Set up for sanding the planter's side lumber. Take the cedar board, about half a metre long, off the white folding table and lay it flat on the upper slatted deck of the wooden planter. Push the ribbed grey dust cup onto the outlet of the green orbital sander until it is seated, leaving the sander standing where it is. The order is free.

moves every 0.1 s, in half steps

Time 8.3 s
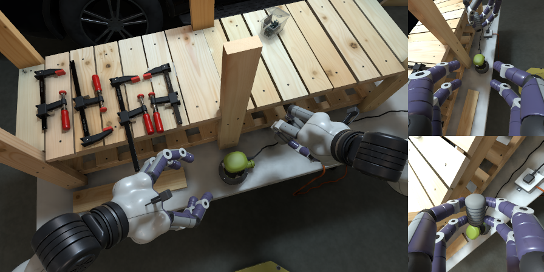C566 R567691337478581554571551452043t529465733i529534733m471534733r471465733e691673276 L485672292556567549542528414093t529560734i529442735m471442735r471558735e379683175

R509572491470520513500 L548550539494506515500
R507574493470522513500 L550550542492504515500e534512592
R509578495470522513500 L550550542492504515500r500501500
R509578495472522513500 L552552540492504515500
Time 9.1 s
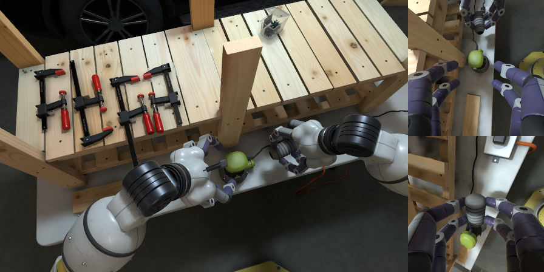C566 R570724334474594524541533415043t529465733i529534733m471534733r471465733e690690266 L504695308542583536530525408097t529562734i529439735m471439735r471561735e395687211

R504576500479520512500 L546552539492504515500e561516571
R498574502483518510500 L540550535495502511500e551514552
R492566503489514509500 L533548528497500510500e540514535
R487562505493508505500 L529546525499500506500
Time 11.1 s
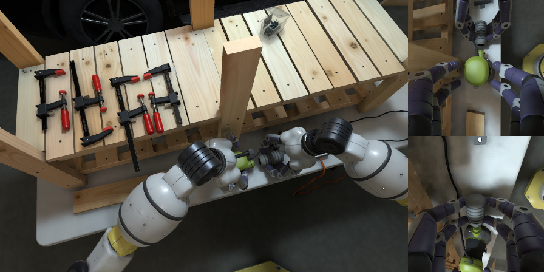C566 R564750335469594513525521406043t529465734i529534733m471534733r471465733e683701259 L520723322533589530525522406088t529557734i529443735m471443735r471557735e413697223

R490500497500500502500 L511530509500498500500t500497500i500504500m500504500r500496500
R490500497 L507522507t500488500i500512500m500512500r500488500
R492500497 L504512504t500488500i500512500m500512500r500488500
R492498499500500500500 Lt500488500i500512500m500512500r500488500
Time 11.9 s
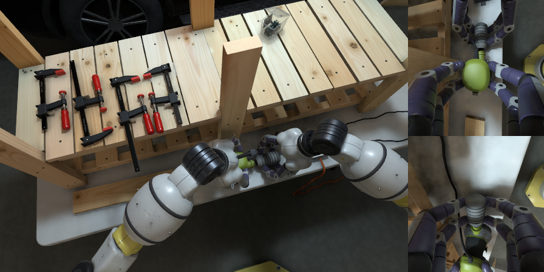C566 R561750334469594512525521405043t529465734i529534733m471534733r471465733e681701259 L521728323533590530525522406061t530545734i529458734m471457734r471541733e415698223

R494500497 Lm500531490
hold
R498500500
R498500500
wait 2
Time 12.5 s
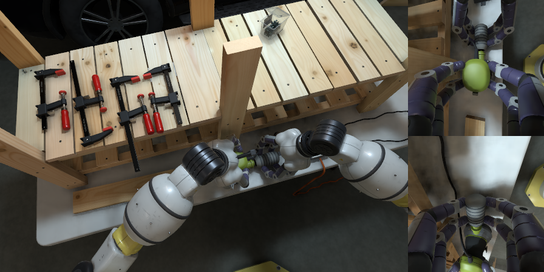C566 R560750334469594512525521405043t529465734i529534733m471534733r471465733e680701259 L521728323533589530525522406060t530544734i529459733m471458734r471541733e415698223

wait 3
L500496500
hold
hold
R496496498
R492496497
R486494496
R484496496
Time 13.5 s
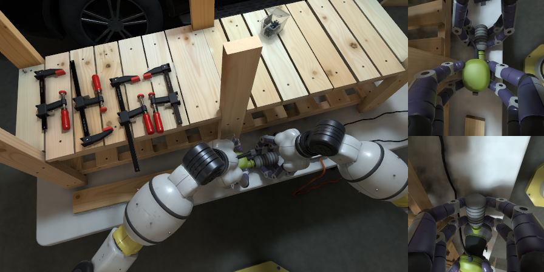C566 R558750333469594512525521405043t529465734i529534733m471534733r471465733e679701259 L521728323533589530525522406060t530544734i529459733m471458734r471541733e415698223

R484496496
R485498494
R487498495
R487498495
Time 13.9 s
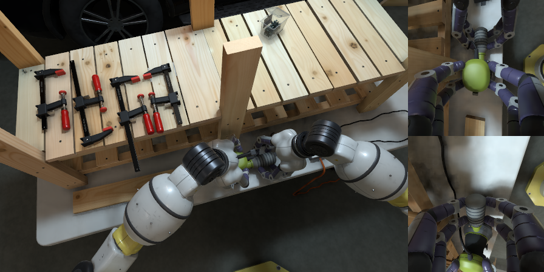C566 R556750333469594512525520405043t529465734i529534733m471534733r471466733e677701260 L521728323533590530525522406060t530544734i529459733m471458734r471541733e415698223

R485498494
R485498494 L502496500
hold
hold
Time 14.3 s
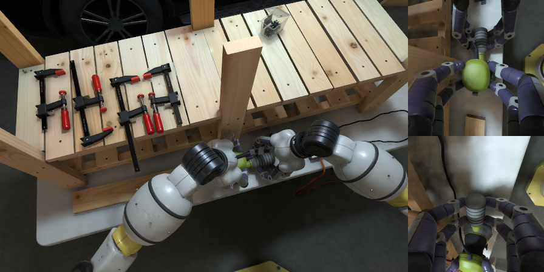C566 R555750332469594512525520405043t530465734i529534733m471534733r471465733e676701260 L521728323533590530525522406060t530544734i529459733m471458734r471541733e414698223

L506496501
hold
R490498497
R494498497
R498496498
R502496498
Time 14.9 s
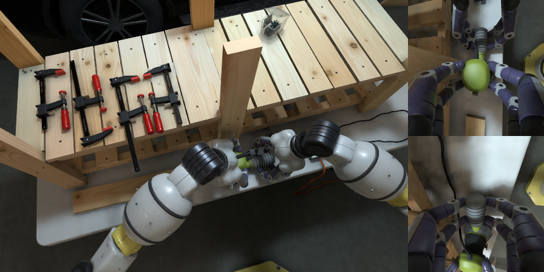C566 R555750332469594512525520405043t530465734i529534733m471534733r471465733e676701260 L521728323533590530525522406060t530544734i529459733m471458734r471541733e414698223

R506498501
hold
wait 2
R502498500
R506498501
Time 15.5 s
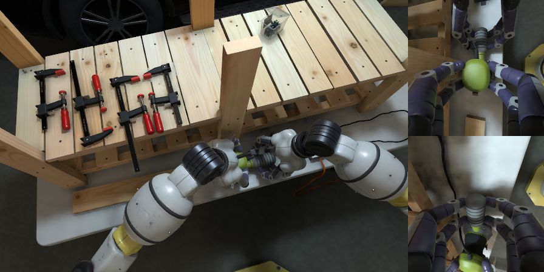C566 R556750333469594512525520405043t529465734i529534733m471534733r471465733e677701260 L521728323533590530525522406060t530544734i529459733m471458734r471541733e415698223

hold
hold
hold
R502498500500500500500 Lt500483495i500522494m500524493r500478494
R502496500t500514495i500479493m500478493r500522493 Lt500494498i500507498m500508498r500493498
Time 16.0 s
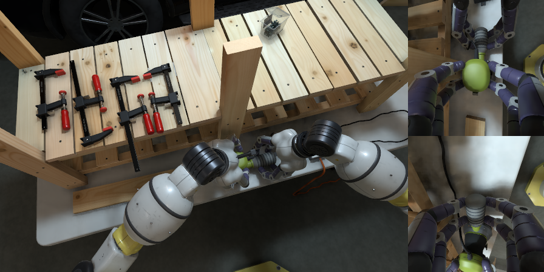C566 R556749333469594512525520405043t529465734i529534733m471534733r471465733e677701260 L522728323533589530525522406060t530545734i529459733m471457734r471541733e415698223

R500494500t500497499i500500499m500500499r500501499 Lt500501500i500499500m500499500r500501500
R500492500t500486501i500515501m500515501r500486501 Lt500503500i500497500m500497500r500503500
Rt500485501i500518501m500517501r500483501 Lt500504500i500495500m500495500r500504500
Rt500488501i500517501m500516501r500483500 Lt500517500i500480500m500481500r500519500
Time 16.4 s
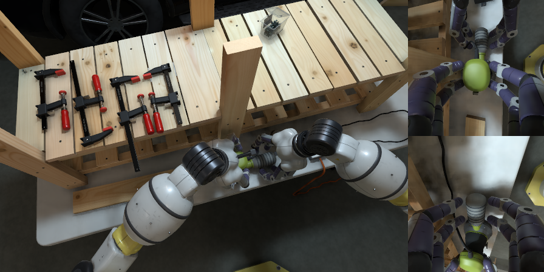C566 R556748333469594512525520405067t529453734i529545734m471546734r471454734e677700260 L521728323533589530525522406067t530548734i529456733m471454734r471545734e415698223

Rt500496500i500507500m500506500r500489500 Lt500520500i500477501m500478500r500527500
Ri500501500m500501500 L500502500500500500500t500514501i500483501m500484501r500519501
Rt500501500 Lr500507500
Rr500499500 Li500498500m500498500r500499500
R500500500
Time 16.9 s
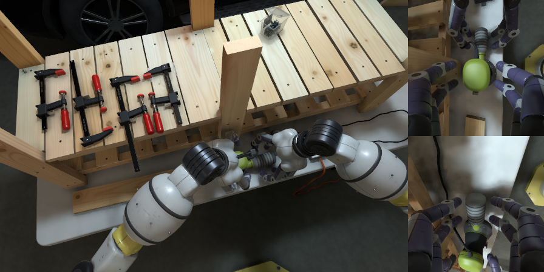C566 R556748333469594512525521405077t529449734i529551734m471551734r471445734e677700260 L521728323533589530525522406107t530567735i529434734m471433735r471567734e415698223

R502496498r500501500 L498494498
R506490499 L494486495
R512478499r500502500 L489474491
R516468498r500503500 L486464484
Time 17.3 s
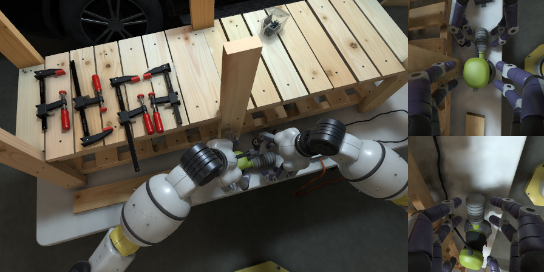C566 R558747332469594512525521405076t529449734i529551734m471551734r471445734e679700261 L520725323533589531526523406108t530567735i529434734m471433734r471567734e413697223

R523456494 L476454477e480486496
R529446493r500504500 L465454470
R537436490 L452464461500500498500
R541430488e527482509 L439478451
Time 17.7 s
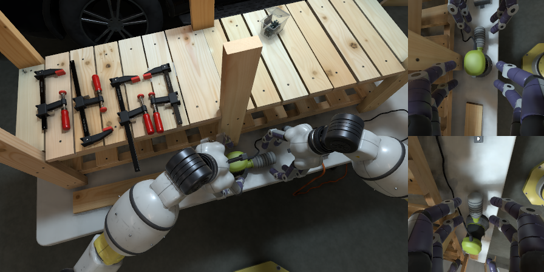C566 R565733331469594513525522406076t529449734i529551734m471551734r471449734e684697262 L512715315533589532526524406108t530567735i529434734m471433734r471567734e406693219

R544426483e525482509 L428496442500500496500
R546424481 L418512437502498496500
R545428475 L413524434502498496500e418476380
R541434472e536464516 L413530434500500496500e421466377
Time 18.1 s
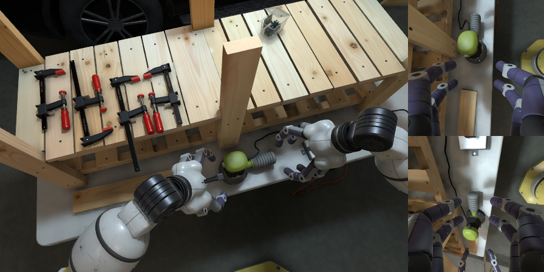C566 R574718326468594514524522406076t529449734i529551734m471551734r471450734e691694263 L495717302535587535528526408108t530567735i529434734m471433734r471567734e390689199

R535448474e544452523 L412536438498500496500e423454377
R528462479e544446525 L413536446498500496500e430440382
R520476484e532456520 L415534452498500496500e437432393
R513484491e523464515 L412534458496500496500e442422401
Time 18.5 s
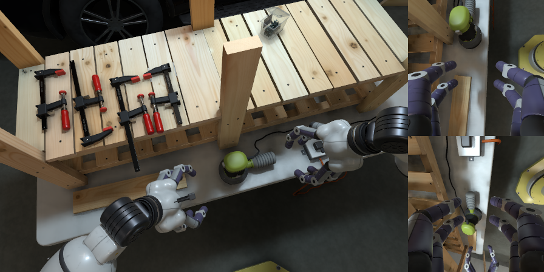C566 R579710322469594514525522406076t529449734i529551734m471551734r471450734e701685266 L477724291538586535529525408108t530567735i529434734m471433734r471567734e375678173

R507494495e513476509 L407536464494502495500e447414416
L400534473494502495500e456408427
L393534482492504495500e464416444
L392532492490504495500
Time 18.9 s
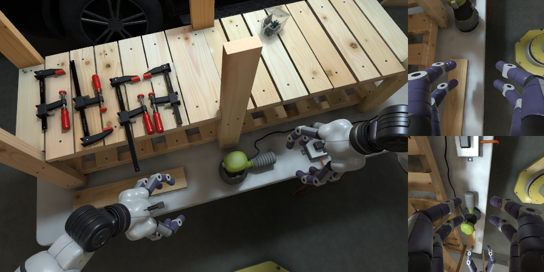C566 R580709321469594513525521406076t529449734i529551734m471551734r471450734e703682267 L457731286543585530527520406108t530567735i529434734m471433734r471567734e366659157

L392530508486504496500
R500500500 L393524523482504498500
L402520534482504500500e518550540
R500500500 L413520543482504502500e528570557
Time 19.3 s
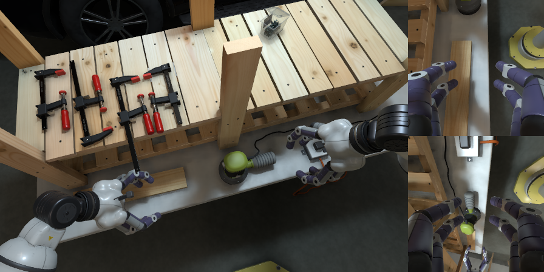C566 R580709321469594512525521405076t529449734i529551734m471551734r471450734e703682267 L435736290547586519524508403108t530567735i529434734m471433734r471567734e365658158

L426522548483504504500
L440522552485502506500
L453524547489500507500
L464522538
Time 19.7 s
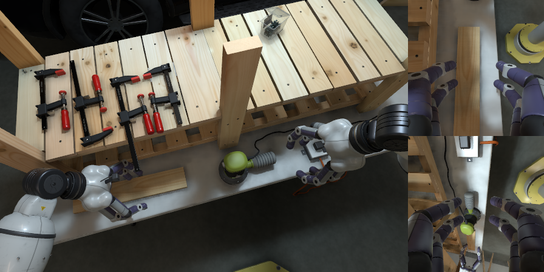C566 R580709321469594512525520405076t529449734i529551734m471551734r471450734e702682268 L423740298548587511522500402108t530567735i529434734m471433734r471567734e371669172

L475518525
L484512514
L493508511
hold
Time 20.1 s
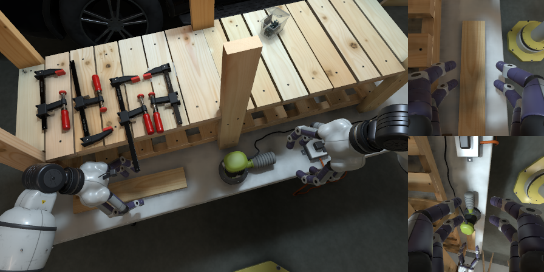C566 R580709321469594512525521405076t529449734i529551734m471551734r471450734e703682268 L419743302547588510522500403108t530567735i529434734m471433734r471567734e372671176

hold
hold
hold
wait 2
L500502500
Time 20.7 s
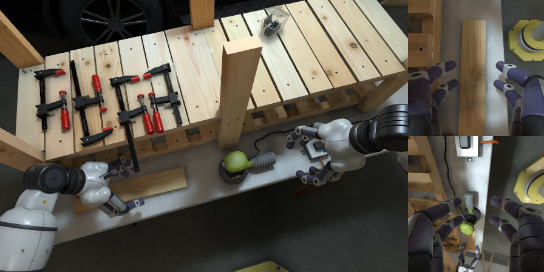C566 R580709321469594512525521405076t529449734i529551734m471551734r471450734e703682267 L419743303546588511523500403108t530567735i529434734m471433734r471567734e372671176

hold
hold
hold
L500502502
L499504506
